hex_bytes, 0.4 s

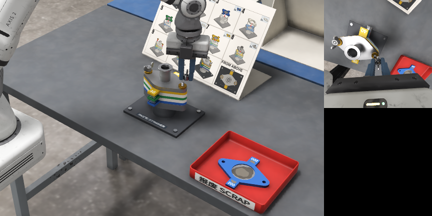R 86 809 1263, 1 100 0, 98 -1 -17, 16. Base. Camera 978, 1 59 81, 100 -2 0

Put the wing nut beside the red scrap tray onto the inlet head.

83B7A483980E7F386AFF2800800800
